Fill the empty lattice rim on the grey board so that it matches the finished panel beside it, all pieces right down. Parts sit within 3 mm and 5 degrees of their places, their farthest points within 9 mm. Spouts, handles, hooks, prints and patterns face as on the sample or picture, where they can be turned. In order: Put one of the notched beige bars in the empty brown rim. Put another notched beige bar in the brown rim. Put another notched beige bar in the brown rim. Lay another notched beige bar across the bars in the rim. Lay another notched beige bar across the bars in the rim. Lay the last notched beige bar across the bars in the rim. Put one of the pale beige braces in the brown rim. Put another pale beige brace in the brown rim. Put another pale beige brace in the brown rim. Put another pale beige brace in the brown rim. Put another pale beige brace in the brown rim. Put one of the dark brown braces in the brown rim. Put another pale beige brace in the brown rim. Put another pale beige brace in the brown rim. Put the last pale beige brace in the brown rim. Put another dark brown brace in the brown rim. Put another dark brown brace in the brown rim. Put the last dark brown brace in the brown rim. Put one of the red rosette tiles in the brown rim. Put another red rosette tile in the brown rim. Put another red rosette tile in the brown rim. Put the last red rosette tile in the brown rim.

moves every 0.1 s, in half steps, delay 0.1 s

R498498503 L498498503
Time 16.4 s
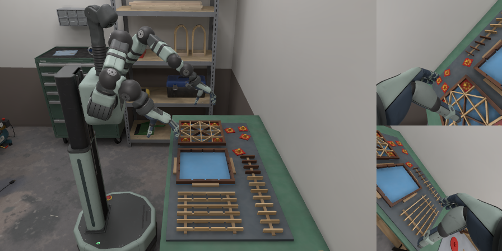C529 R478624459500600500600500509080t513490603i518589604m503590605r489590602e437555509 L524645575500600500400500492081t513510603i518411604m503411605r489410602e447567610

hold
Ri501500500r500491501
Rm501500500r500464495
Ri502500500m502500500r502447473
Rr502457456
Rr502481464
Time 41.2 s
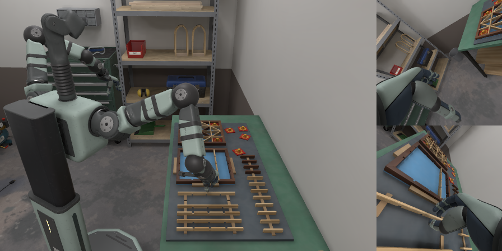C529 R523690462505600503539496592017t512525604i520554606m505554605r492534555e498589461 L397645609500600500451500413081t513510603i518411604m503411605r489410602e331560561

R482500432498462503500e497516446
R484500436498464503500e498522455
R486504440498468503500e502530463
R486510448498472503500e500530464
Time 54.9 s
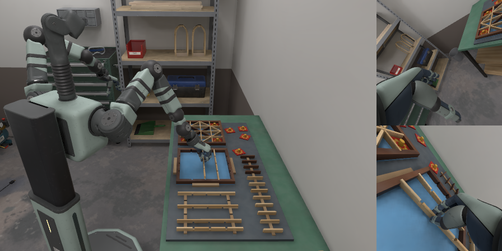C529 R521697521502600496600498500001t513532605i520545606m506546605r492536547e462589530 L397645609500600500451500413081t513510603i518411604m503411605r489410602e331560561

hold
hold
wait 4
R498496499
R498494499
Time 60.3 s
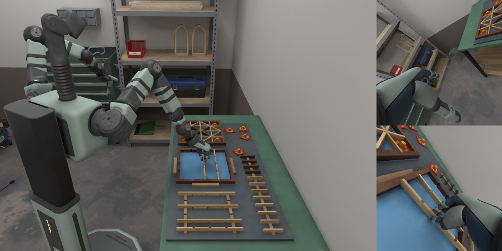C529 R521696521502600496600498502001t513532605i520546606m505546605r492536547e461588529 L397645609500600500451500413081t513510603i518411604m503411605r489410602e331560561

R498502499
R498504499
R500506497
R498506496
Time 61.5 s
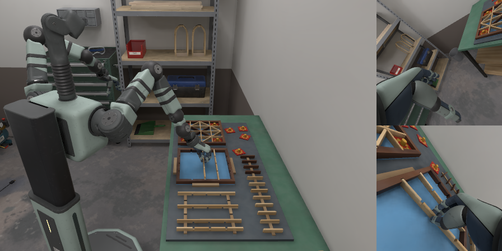C529 R521697521502600496600498502001t513532605i520546606m505546605r492536547e462589530 L397645609500600500451500413081t513510603i518411604m503411605r489410602e331560561

hold
R500500500501498498500
hold
R501500498t500515495i498491497
R501500498503498500500
R500502497
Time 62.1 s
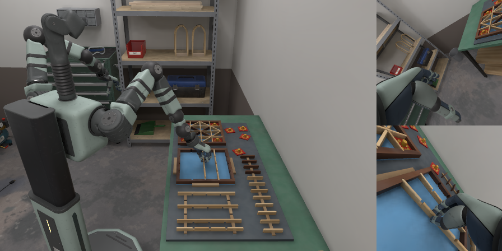C529 R521697521503600496600497503001t513532605i520546606m505546605r492536547e462590530 L397645609500600500451500413081t513510603i518411604m503411605r489410602e331560561

R500502497503500500500
hold
hold
hold
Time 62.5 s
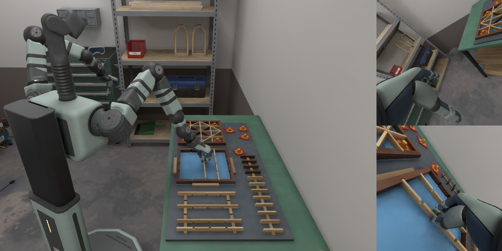C529 R521698521503600498600497503001t512532605i520546606m505546605r492536547e463590530 L397645609500600500451500413081t513510603i518411604m503411605r489410602e331560561

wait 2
R498504499t502520491i498489495m500492495
R498508499t502521490i498488495m500491495
R498512499t502522490
R498510499
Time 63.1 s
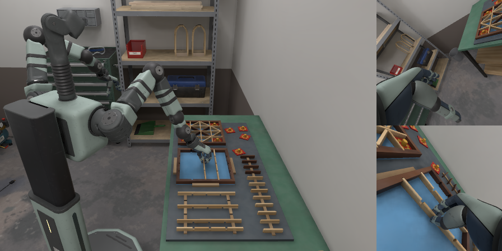C529 R521699521503600498600497503001t513532605i521545606m506546605r492536547e463591530 L397645609500600500451500413081t513510603i518411604m503411605r489410602e331560561

R498508499
R500510500
hold
hold
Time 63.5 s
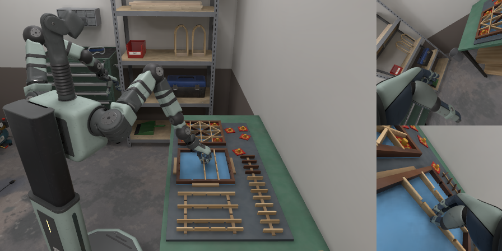C529 R521700521504600498600496503000t513532605i522545606m506545605r492536547e464592530 L397645609500600500451500413081t513510603i518411604m503411605r489410602e331560561

hold
R498506499t501511496i498495498m499496498
R498504499t500501500i500500501m500500501
Rt500499500i500501500m500501500
R498502499
Rt500500499i500501499m500501499
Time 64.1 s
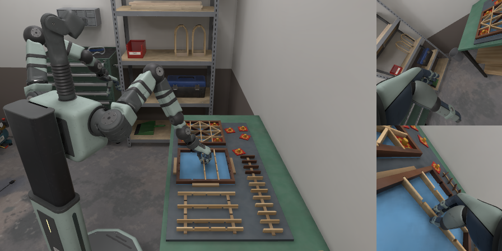C529 R521700521503600498600497503003t513531605i522547607m506547605r492536547e464592530 L397645609500600500451500413081t513510603i518411604m503411605r489410602e331560561

R498494496t500500499i501504500
R500486497t500496499i501507499m500505500e492492501
R498476499t500494500i500512499m500507501r500499504
R497466500i499509498m500505501r500498505
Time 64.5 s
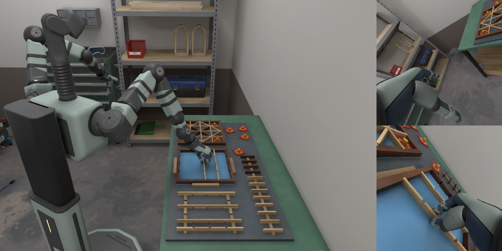C529 R521699521503600498600497503006t512528604i522548607m506548604r492536547e463591530 L397645609500600500451500413081t513510603i518411604m503411605r489410602e331560561

R498458499t500498500i498504499r500498506
R498446499i498499500m499501500r500499505
R498440499t500501500i499498500
R498448499
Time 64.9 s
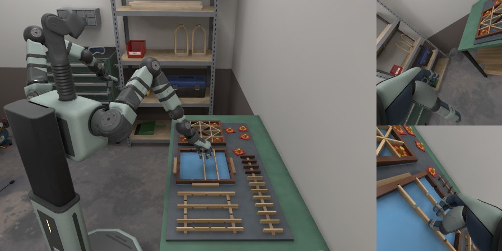C529 R521690521503600498600497503017t512524604i520555605m506553605r492533553e460584527 L397645609500600500451500413081t513510603i518411604m503411605r489410602e331560561

R498464499
R500476500
R501486498
hold
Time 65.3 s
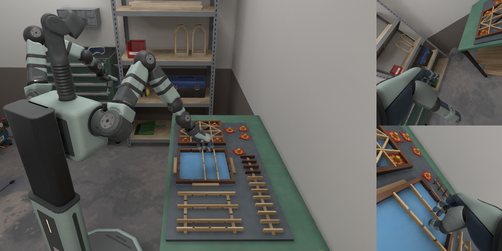C529 R521682521503600498600497503016t512525604i520554605m505554605r492534555e456577524 L397645609500600500451500413081t513510603i518411604m503411605r489410602e331560561

hold
hold
R498498499 B496500500
B484500499
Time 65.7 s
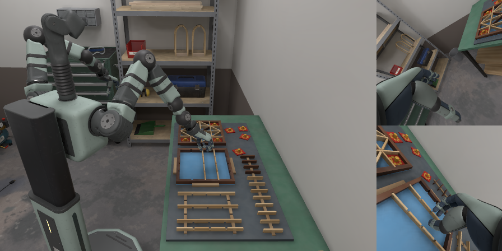C529 R521681521503600498600497503016t512525604i520554605m505554605r492534555e456577524 L397645609500600500451500413081t513510603i518411604m503411605r489410602e331560561

B468499498
B455499498
B452499498
B459499498
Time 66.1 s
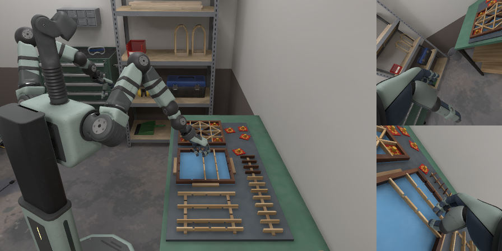C529 R513681505503600498600497502016t512525604i520554605m505554605r492534555e448576508 L389645593500600500450500413081t513510603i518411604m503411605r489410602e323560545

B473499499
hold
hold
R504504508499500502500
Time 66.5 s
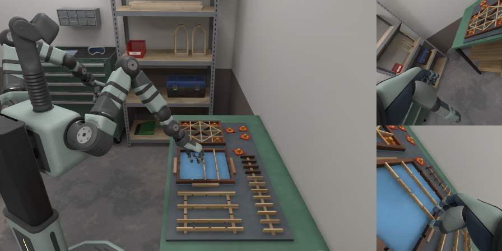C529 R510681498503600499600497502016t512525604i520554605m505554605r492534555e445577501 L386645587500600500450500413081t513510603i518411604m503411605r489410602e320560540

R498500499
hold
hold
hold
